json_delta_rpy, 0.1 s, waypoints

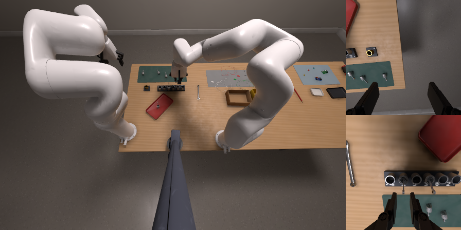R 453 9 103, 0 0 -100, -9 100 0, 26. L 443 419 230, 0 0 -100, 0 100 0, 89. Camera -103 5 783, 37 3 -93, 8 -100 0

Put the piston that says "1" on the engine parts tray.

{"right": {"position": {"x": -0.2, "y": 1.0, "z": -24.3}, "rotation": {"roll": 0.1, "pitch": -0.3, "yaw": -0.2}}}
